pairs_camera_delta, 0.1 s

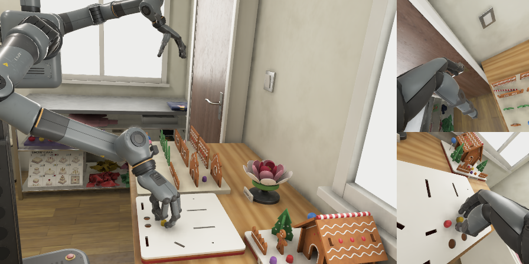R -93 234 848, -8 95 29, 84 22 -49, 23, tips 17 27 124, 25 67 125, 6 66 125, -13 41 63. L -121 -351 1421, -8 95 29, -88 7 -46, 96, tips 17 13 122, 29 -106 123, 6 -107 125, -18 -107 121. Base. Camera 513, 8 -95 -29

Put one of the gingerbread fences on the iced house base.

R: position x=+1 y=-5 z=-1 grip=+1 thumb thumb_x=+0 thumb_y=-1 thumb_z=+0 index index_x=+0 index_y=+0 index_z=+0 middle middle_x=+0 middle_y=+0 middle_z=+0 ring ring_x=+0 ring_y=-1 ring_z=+4 | L: position x=+0 y=+0 z=+0 | base forward=+0 left=+0 turn_left=+0.0
